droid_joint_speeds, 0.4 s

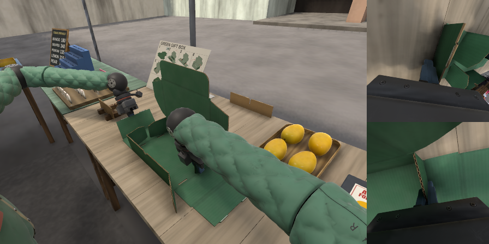R joints 99 47 -99 128 77 -82 83, 641 -125 17, 27 0 -96, 0 -100 0, 3. L joints 93 69 -95 124 108 -64 50, 615 247 17, -1 -50 -87, 0 -87 50, 0. Torso joints 462. Base. Camera 298 -484 513, 53 66 -53, 76 -65 -5

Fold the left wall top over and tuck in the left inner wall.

[0.02, 0.00, 0.01, 0.00, 0.03, -0.01, -0.01, 1.00, 0.17, -0.03, -0.04, 0.01, 0.09, -0.05, 0.07, 1.00, -0.017, 0.000, 0.000, 0.000]
